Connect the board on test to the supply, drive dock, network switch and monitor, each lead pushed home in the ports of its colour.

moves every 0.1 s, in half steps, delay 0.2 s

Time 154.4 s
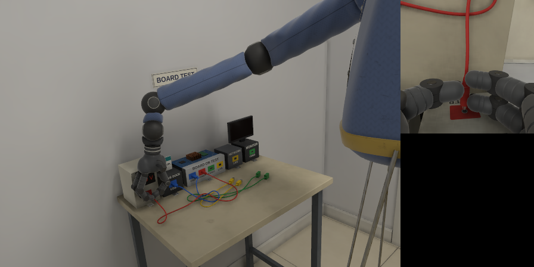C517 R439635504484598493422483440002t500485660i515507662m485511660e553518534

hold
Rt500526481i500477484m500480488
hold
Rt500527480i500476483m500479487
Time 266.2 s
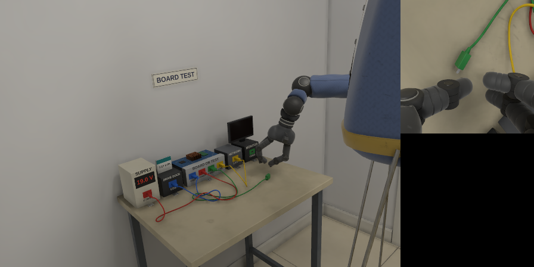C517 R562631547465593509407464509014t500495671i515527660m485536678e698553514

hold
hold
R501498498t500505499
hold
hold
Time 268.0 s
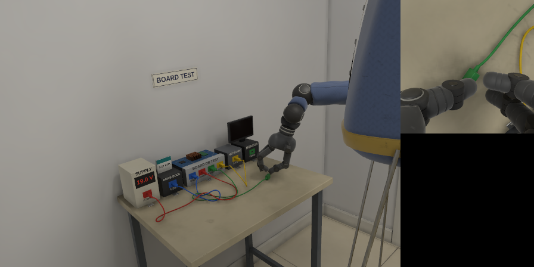C517 R561637541466594509406465506008t500501670i515527660m485536678e698557511

R501516498
R501514498
R501512498
R501506496
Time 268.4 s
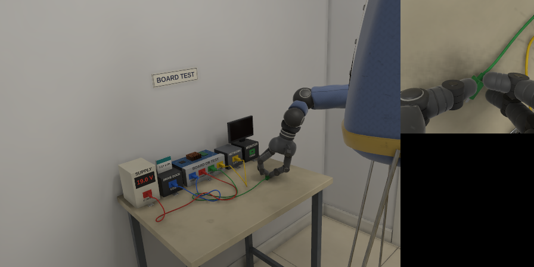C517 R561641541466594509406465506008t500501670i515527660m485536678e698558510

hold
hold
hold
Rm500483501
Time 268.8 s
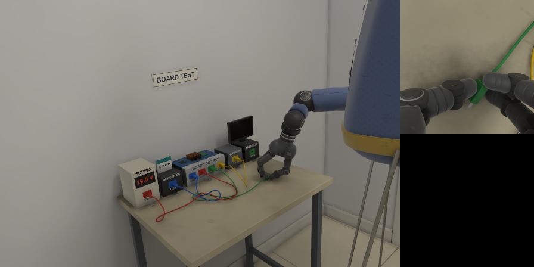C517 R561642540466594509406465506008t500501670i515527660m485536678e698559509

hold
Rm500482500
Rm500480497
Rm500478495
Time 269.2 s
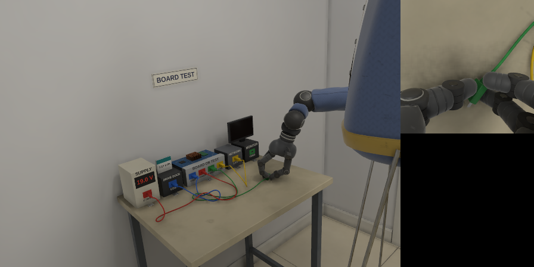C517 R561642540466594509406465506003t500500670i515527660m485524680e698559509

Rt500501499
Rt500502499
Rt500503499
Rt500505499
hold
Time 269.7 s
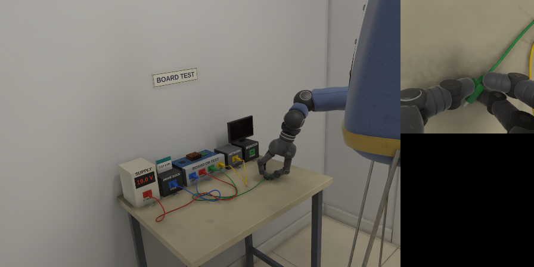C517 R561642541466593509406465506003t500498671i515527660m485520681e698558509

hold
R501492498
R501482498
R502472501500496500500
R504468501500492500500
R508466507500482500500
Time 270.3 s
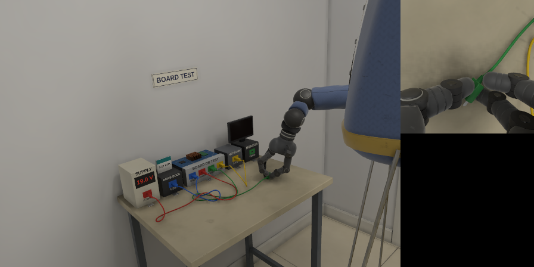C517 R562639541466593509406465505003t500498672i515527660m485519682e699557511

R512462514498472499500
R517458524498458499500e506454540
R522456530500448500500e503448543
R525458535500440500500
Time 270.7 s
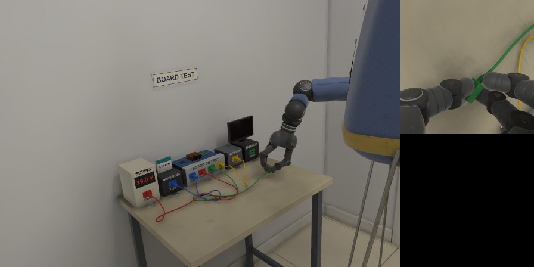C517 R564632544465594502407465486003t500498672i515527660m485519682e700549517

R526464538498436499500
R523472539498434499500e482424570
R525482539498432499500e472430569
R527492542499430497500
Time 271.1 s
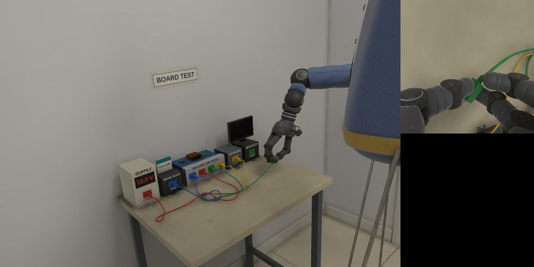C517 R569625551467594486423465447003t500498672i515527660m485519682e698536529

R523502541498430499500
R518510535500438500500
R514520528500444500500
R513526525501448498500e441492534
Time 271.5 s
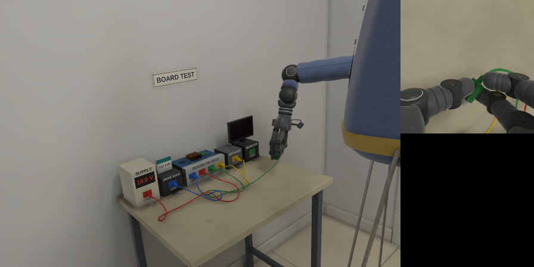C517 R574626560478593472457465417003t500498672i515527660m485519682e690531538

R511526524501452498500e443472543
R513522525501454498500e446462544
R510520522501454498500e444468539
R506516521503456499500e444468537
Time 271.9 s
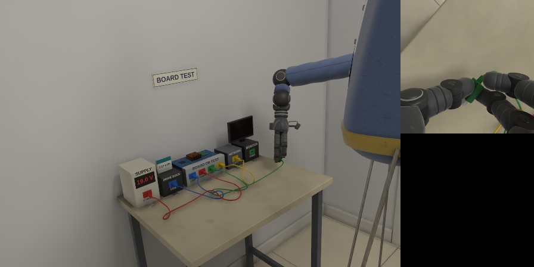C517 R577632565489593466489464407003t500498672i515527660m485519682e678526545

R502512520502460501500e446470533
R494510519500468500500e443478528
R484508518500476500500e442486524
R474508515501486498500e444494518
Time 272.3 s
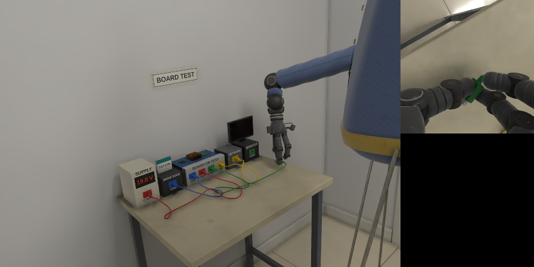C517 R577636570499593464516465408003t500498672i515527660m485519682e668520552

R469506511503494499500e449494515
R465504510e453492515
R466506508e453490515
R470512507e454492513
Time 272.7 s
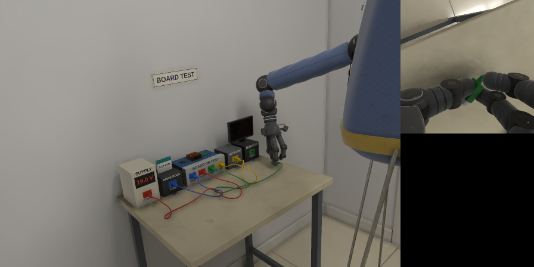C517 R571638574502593464522465409003t500498672i515527660m485519682e658517556

R479514506e459494510
R487512502e470496507
R494508500e482498505
Re489500503
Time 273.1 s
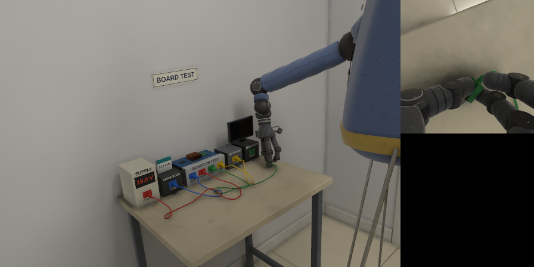C517 R566641575503593464522465409003t500498672i515527660m485519682e651515558

hold
hold
Rt500503498m500489496
Rt500505495m500519500
Rt500507494m500518500
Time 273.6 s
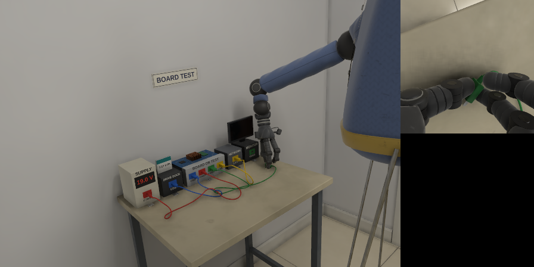C517 R566642575502594465522465409003t500498672i515527660m485519682e650515558

Rt500507495m500518499
Rt500501499m500511499
Rt500498502m500501499
Rt500496503m500497499
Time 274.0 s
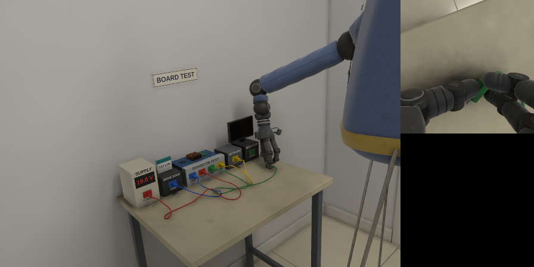C517 R566642575502594465522465409005t500505666i515527660m485538681e650515558

Rm500496499
Rm500498498
Rt500499501
hold
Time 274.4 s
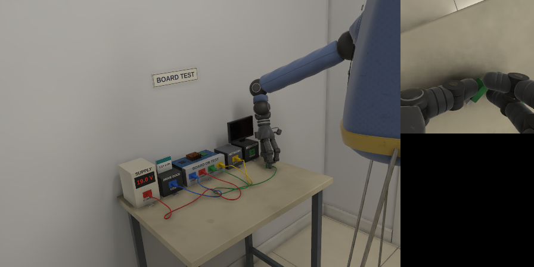C517 R566642575502594465522465409008t500501669i515527660m485537680e650515558

hold
hold
R499486496
R501476496e498486506
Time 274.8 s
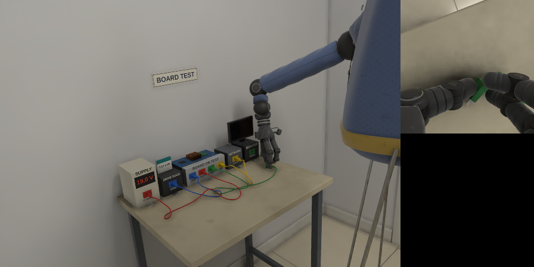C517 R566642575502594465522465409009t500500670i515527660m485536678e650515558

R503468497502504501500e508478507
R504466495504508501500
R506462494508516502500
R509462490511522504500
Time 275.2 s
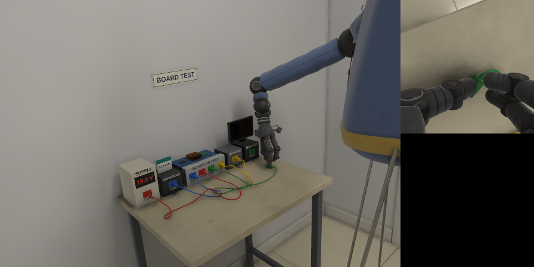C517 R566637575501594466520466408009t500500670i515527660m485536678e654510559

R512462487515532507500
R514470483517540507500
R516478482516548509500
R517488480515554511500
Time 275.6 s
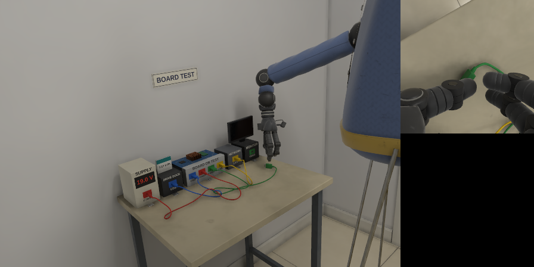C517 R568631574493597475503475403009t500500670i515527660m485536678e669504557

R517492478515560513500
R518496476512564514500
R517496478512568516500
R515498478509572518500
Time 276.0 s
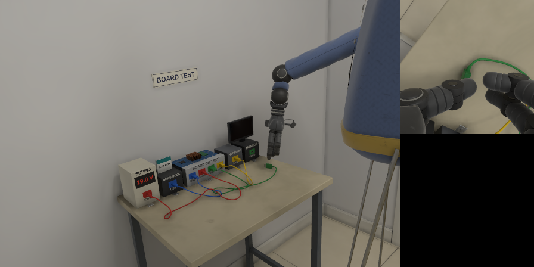C517 R571629570479597491466485407009t500500670i515527660m485536678e686498553

R516498476504576520500
R516500476501578523500
R514500475497582529500
R512500476496586532500
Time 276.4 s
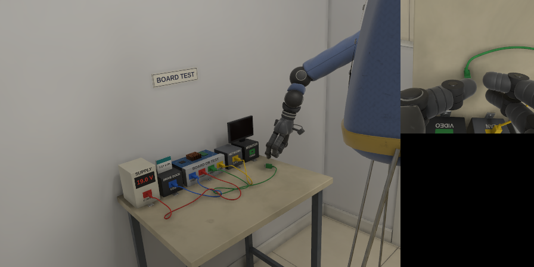C517 R574628566468594510425482436009t500500670i515527660m485536678e697492549

R512500476491588535500
R511500478488590538500
R509500480484594543500
R504502480481598546500
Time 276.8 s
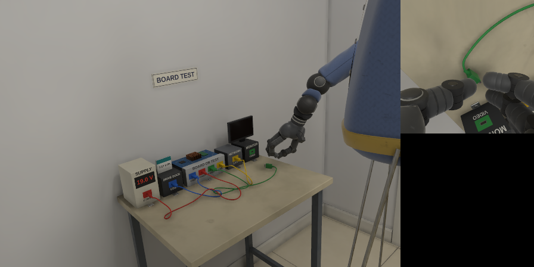C517 R576628562460587528408461492009t500500670i515527660m485536678e703489546

R504500482478598550500e499522496
R503500484475596553500
R503500490476592551500
R501504490477586547500
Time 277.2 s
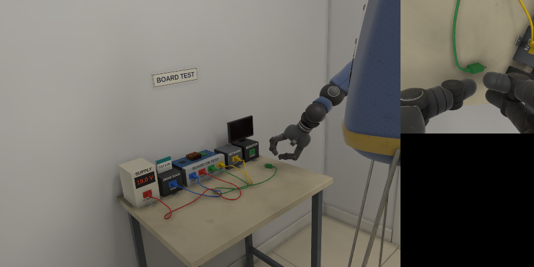C517 R577628560458579544444439556009t500500670i515527660m485536678e703493545

R499508491480572542500
R497514495483558533500
R492520500488540524500
R491522503493526515500
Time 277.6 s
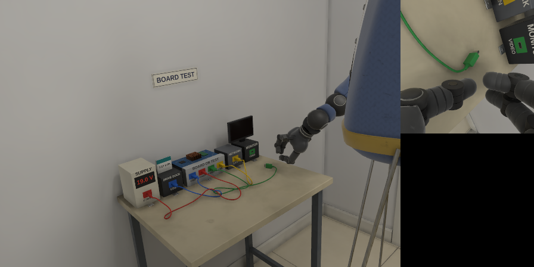C517 R577630559462575555505443582009t500500670i515527660m485536678e702502543

R493516502498512508500
R498502499499504502500
hold
hold
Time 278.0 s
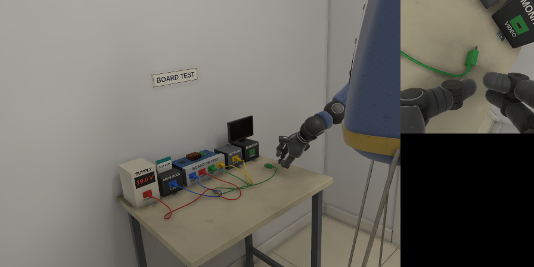C517 R576634560464574557524449582009t500500670i515527660m485536678e701507542

R481508509503498499500
R462518520
R455526524
R464524522e472532504
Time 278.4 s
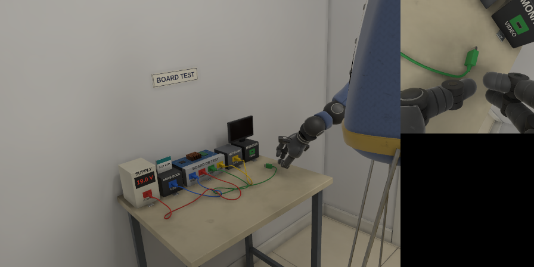C517 R573635561464574557523448582009t500500670i515527660m485536678e698510542

R479522512
R493516502
R502512494
R501508496
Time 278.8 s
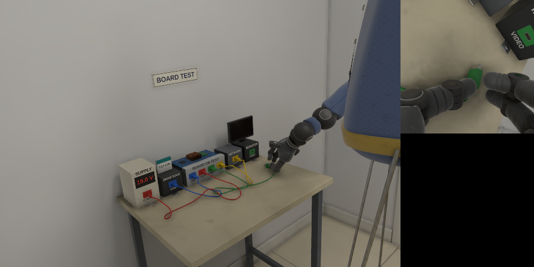C517 R567641565465574557523448582009t500500670i515527660m485536678e694516543

hold
hold
R501498498
hold
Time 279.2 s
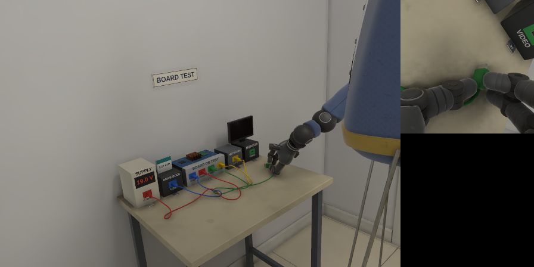C517 R567643565464574557523448582008t500501669i515527660m485536678e694517542

Rt500498501
Rt500499501m500488500
Rm500482500
Rm500481500
Rt500498501m500481498
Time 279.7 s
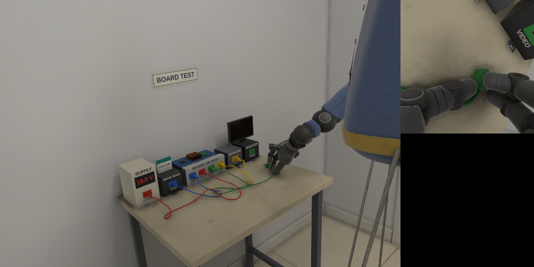C517 R567643565464574557523448582005t500501670i515527660m485530679e694517542

Rt500497502m500479496
R499502496500500500500t500499500m500478494
Rt500501499
Rt500504497m500481494
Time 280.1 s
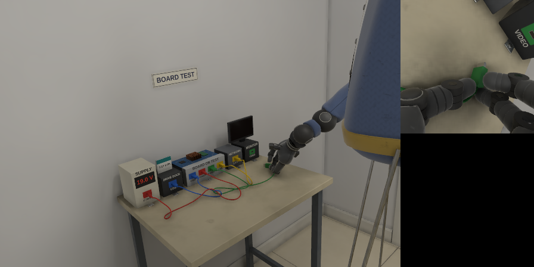C517 R567642565465574558523447581002t500498671i515527660m485520680e694517542

Rt500505497
Rt500504498
Rt500503500
Rt500501502
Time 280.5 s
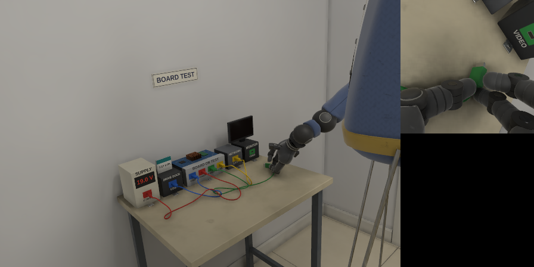C517 R567642565465573559523446581000t500501669i515527660m485519681e694517542

Rt500499503
Rt500496504
Rt500494503
Rt500494502
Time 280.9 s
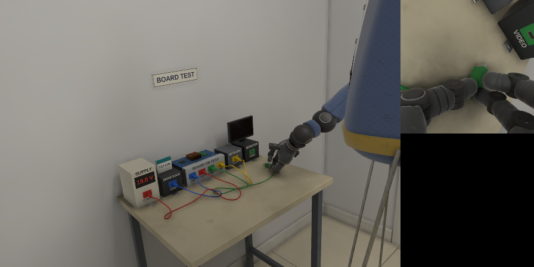C517 R567642565465573559523446581000t500500672i515527660m485519681e694517542

hold
hold
hold
R500498494
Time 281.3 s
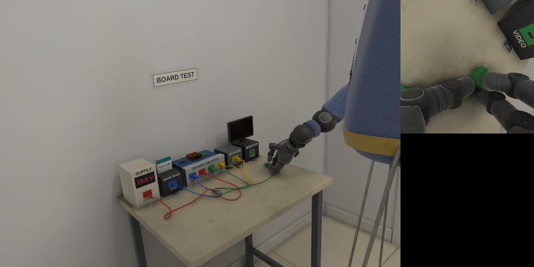C517 R567641565465573559523446581002t500498673i515527660m485518681e694517542

R500488494
R499478497494500505500
R498470499491500508500m500487495
R498464506485500514500t500504498m500489496
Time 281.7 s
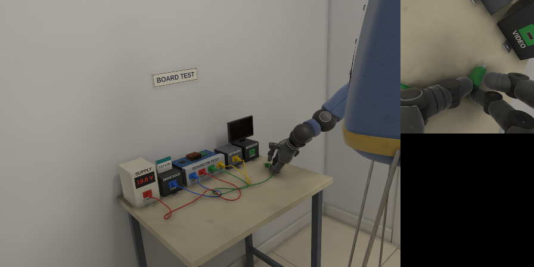C517 R567640565465574558523447582003t500493674i515527660m485511679e695515543

R498462512479502521500m501488496
R500464519470504528500t500506497m501488496
R499468523462506534500m501487495
R500474525456506541500m501487495
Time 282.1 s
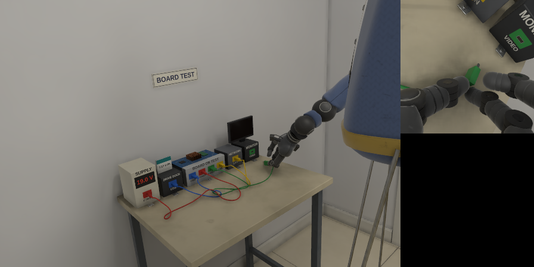C517 R566634567457575549530460587003t500491675i515527660m485507678e700504544

R498478527458504541500
R500484519469502530500
R501490509482500517500
R499494502491500510500
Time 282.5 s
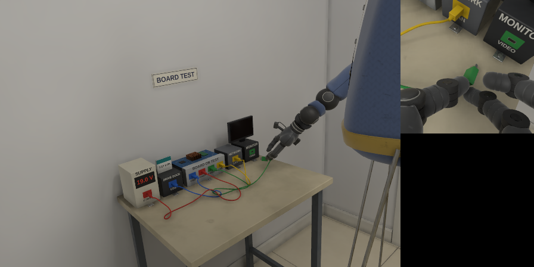C517 R566629572438573530539496592002t500491675i515527660m485505679e704494544

R499496504493502508500
R499496504493502508500
R501496504493500508500
R501494504493500508500
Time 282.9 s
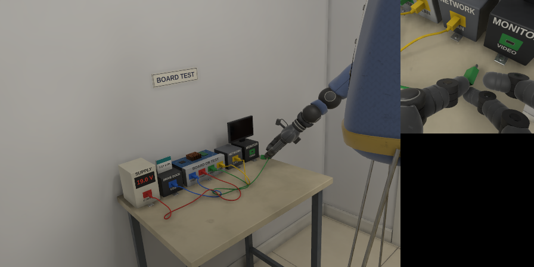C517 R565629573433570525540506591002t500491675i515527660m485505679e705493544

R501496503493502508500
R499496502493502508500
R497496501493500508500
R497496501491500508500e507516492
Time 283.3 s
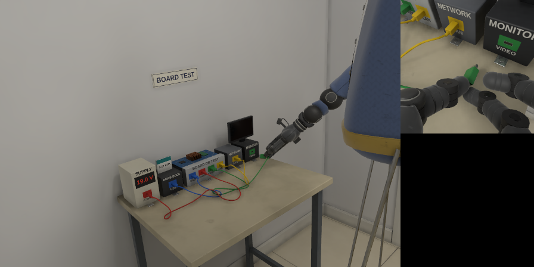C517 R565628574429568521540513591002t500491675i515527660m485505679e705493544

R499496502492500506500e516524484
R500496500494500506500e517530480
R496496499494500506500e517534478
R497496501494502506500e519540474
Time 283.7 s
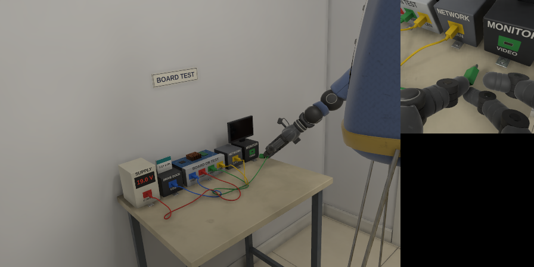C517 R565628575426565517539521590002t500491675i515527660m485505679e707497541

R503496505494502506500e521536473
R503494503494502506500e518532476
R501496503494502506500e513532479
R499496502494502506500e512528481
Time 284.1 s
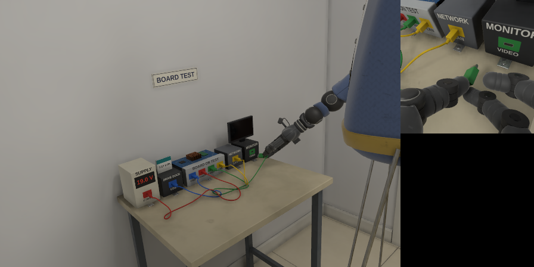C517 R565628576423562515539527588002t500491675i515527660m485505679e711503536

R499496502496500507500e510530480
R500496500494500506500e511532478
R500496500494502506500e512534476
R501494503494502506500e509532478
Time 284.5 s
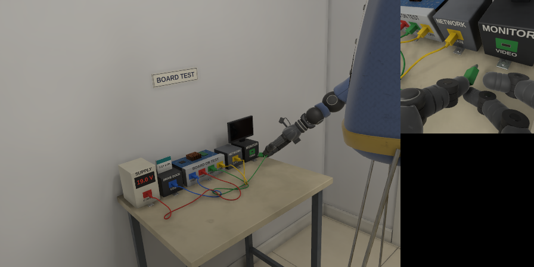C517 R565628577421559513538533586002t500491675i515527660m485505679e714509532

R499496502494500506500e507534479
R499496502494500506500e507532479
R499496502494502506500e507532479
R500496506488502511500e510554463
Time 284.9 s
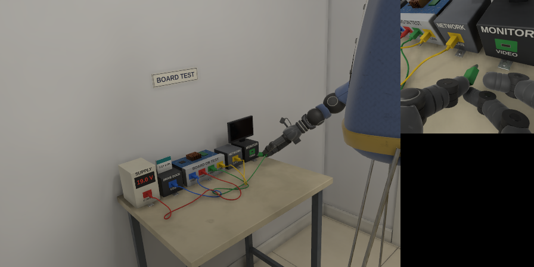C517 R565627578418556510537539584002t500491675i515527660m485505679e716514528

R500494513479502519500e507594439
R502496515473504527500e499620424
R501498517469504532500e482626423
R498502520469504532500e463624432
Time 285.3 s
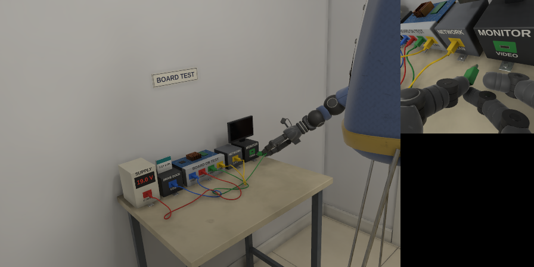C517 R564626580413549506534552579002t500491675i515527660m485505679e718530517

R495508522473504527500e451606449
R491514520476504522500e446586466
R490518518485502514500e445568481
R489520515491502510500e449554490
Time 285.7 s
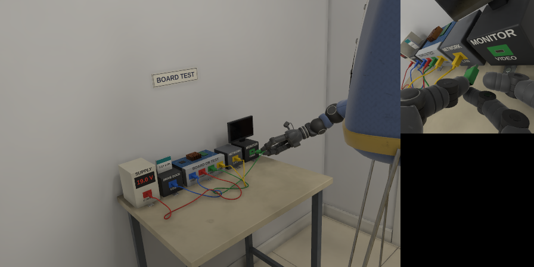C517 R564628585405530500523573564002t500491675i515527660m485505679e709552505

R493512510e463532497
R497502503
hold
hold
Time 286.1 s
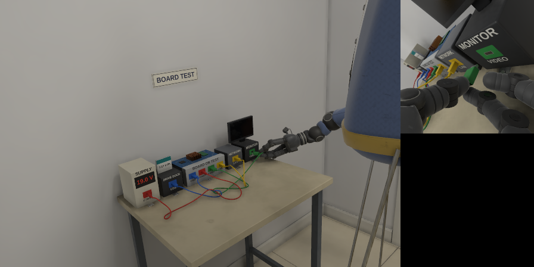C517 R562631588403524499519578559002t500491675i515527660m485505679e703560503

hold
R502500501504510501500e494528471
R505502506507520504500e492556432
R505504504511526506500e486572412
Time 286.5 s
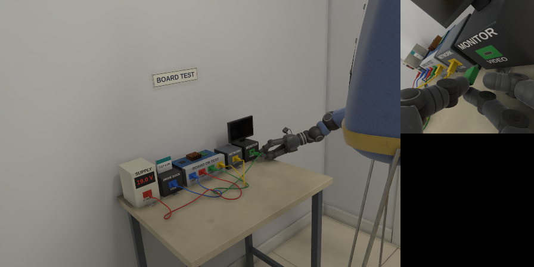C517 R562631588403524500519578559002t500491675i515527660m485505679e703562501

R507500504511526506500e479566414
R506500502e482544444
R503500499502506501500e490518480
Re496504501
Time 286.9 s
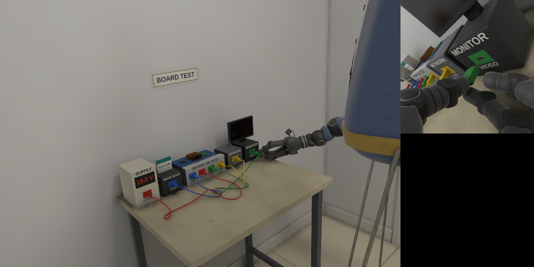C517 R563632590404520518527575560002t500491675i515527660m485505679e700574485

R501498498
hold
hold
hold
